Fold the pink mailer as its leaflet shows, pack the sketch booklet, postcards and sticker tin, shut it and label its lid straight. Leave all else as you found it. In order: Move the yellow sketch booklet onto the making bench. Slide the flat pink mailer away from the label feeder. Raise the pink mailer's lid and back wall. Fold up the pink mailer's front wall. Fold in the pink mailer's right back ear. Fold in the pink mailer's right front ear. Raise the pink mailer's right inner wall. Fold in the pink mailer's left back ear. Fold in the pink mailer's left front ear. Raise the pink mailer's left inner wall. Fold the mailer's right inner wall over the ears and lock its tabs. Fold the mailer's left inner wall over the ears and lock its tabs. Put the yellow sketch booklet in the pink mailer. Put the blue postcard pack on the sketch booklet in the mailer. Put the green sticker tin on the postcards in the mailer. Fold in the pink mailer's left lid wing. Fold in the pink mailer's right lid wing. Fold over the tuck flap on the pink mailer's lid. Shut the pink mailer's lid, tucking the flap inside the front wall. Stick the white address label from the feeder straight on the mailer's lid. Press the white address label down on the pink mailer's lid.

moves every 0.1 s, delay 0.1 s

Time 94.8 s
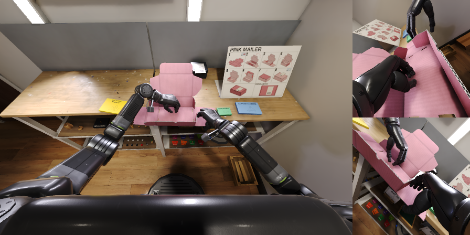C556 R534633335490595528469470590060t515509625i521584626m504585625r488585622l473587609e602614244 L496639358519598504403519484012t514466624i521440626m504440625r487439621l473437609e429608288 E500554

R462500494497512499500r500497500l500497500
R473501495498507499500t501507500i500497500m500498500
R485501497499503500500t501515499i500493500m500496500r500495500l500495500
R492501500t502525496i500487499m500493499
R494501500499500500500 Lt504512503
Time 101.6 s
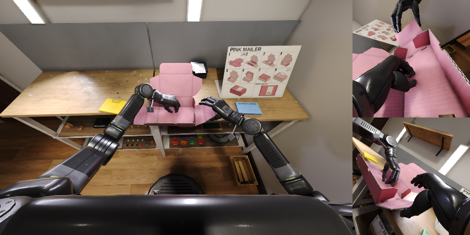C556 R539620345454575548448434554087t515495624i521597625m504597625r487598622l472598606e606612240 L496639358519598504403519484012t514467624i521440626m504440625r487439621l473437609e429608288 E500554

R471480503
R468485502499500500500 Lt504511502
R467489501t500503500
R475494500t501503500
R490498499
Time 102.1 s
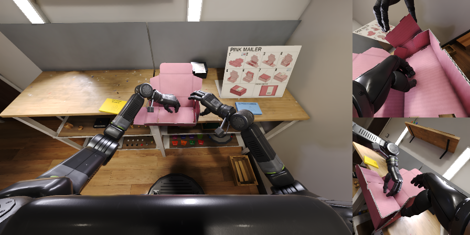C556 R524612345455576547447436555085t513497624i521597625m504597625r487598622l472598606e597616248 L497639358519598504403519484012t514466624i521440626m504440625r487439621l473437609e429608288 E500554

R511501494e509497489
R528503486t502504500i500496500m500497500r500498500l500498501e524489478
R534504477t501504501i500497501m500499500r500493500l500495502
R531504473500499500500t501508501i500495501m500498500
R533502479500494500500t501507501i500496501m500499500e536471476 Lt504511503
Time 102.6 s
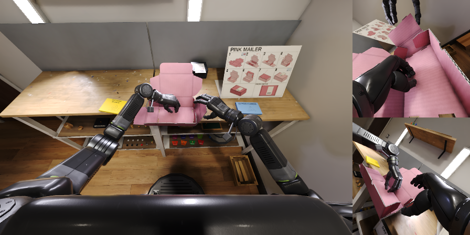C556 R533613338455576547447435555078t514501625i521594626m504595625r487593622l472594607e603613241 L496639358519598504403519484011t515466624i521440626m504440625r487439621l473437609e429608288 E500554

R538500490500490500500t501508500i500495500m500497500r500497500l500497501e528475487
R540498497500485500500t500496499i500502499m500499500r500500499e517484496
R536496497500482501500t500499499i500498499m500495500r500496500l501495501
R527495499501480502500t500501499i500493499m500490500r500495500l501493501
R518497504501480503500t500505500i500494500m500488500r500494500l500493500
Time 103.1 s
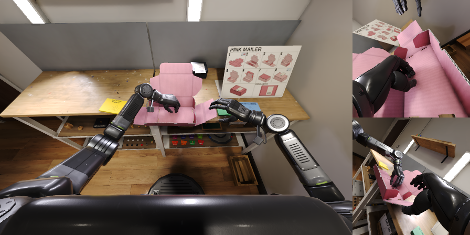C556 R551612332446576536437435541070t515505624i521590625m504591625r487589622l473588609e615604234 L496639358519598504403519484011t514466624i521440626m504440625r487439621l473437609e429608288 E500554

R513499512501480503500t500505500i500494500m500489500r500495500l500495500
R513502519501480503500t500506500i500493500m500495500r500494500l500496500
R513503525501480504500t500510500i500489500m500495500r500495500l500494500
R512505529501481504500t500510500i500494500m500494500r500494500l500494500
R511505529500483503500t500511500i500492500m500489500r500491500l500490500
